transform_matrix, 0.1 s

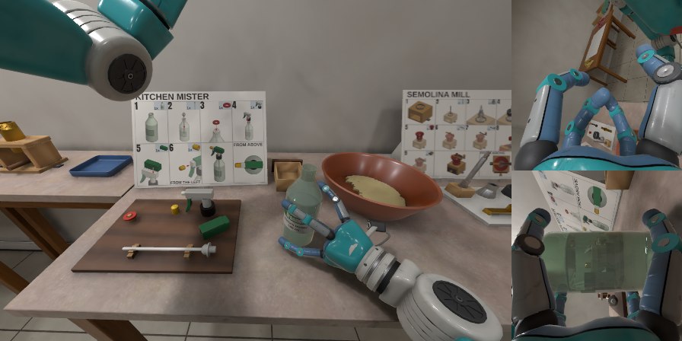R 433 65 68, 48 88 -3, -63 32 -70, 126, tips 0 -70 123, 69 0 123, 0 70 123, -69 0 123. L 407 71 514, -43 -89 -18, -88 45 -17, 39, tips 0 63 123, 20 0 123, 0 10 105, -20 0 123. Base. Head 26 31. Camera 157 39 329, 77 37 -52, 44 -90 0
right matrix: 0.609 -0.634 0.476 0.433 -0.352 0.321 0.879 0.065 -0.710 -0.703 -0.028 0.068; gripper: 0.126; thumb: 0.000 -0.070 0.123; index: 0.069 0.000 0.123; middle: 0.000 0.070 0.123; ring: -0.069 0.000 0.123
left matrix: -0.229 -0.875 -0.426 0.407 -0.084 0.454 -0.887 0.071 0.970 -0.168 -0.177 0.514; gripper: 0.039; thumb: 0.000 0.063 0.123; index: 0.020 0.000 0.123; middle: 0.000 0.010 0.105; ring: -0.020 0.000 0.123
base: 0.000 0.000 0.000
head: 0.453 0.541

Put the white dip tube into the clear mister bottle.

right matrix: 0.610 -0.634 0.475 0.433 -0.352 0.320 0.880 0.065 -0.710 -0.704 -0.028 0.068; gripper: 0.118; thumb: 0.000 -0.066 0.123; index: 0.063 0.000 0.123; middle: 0.000 0.064 0.123; ring: -0.063 0.000 0.123
left matrix: -0.229 -0.875 -0.426 0.407 -0.084 0.453 -0.887 0.072 0.970 -0.168 -0.177 0.514; gripper: 0.038; thumb: 0.000 0.062 0.123; middle: 0.000 0.012 0.104
head: 0.450 0.541
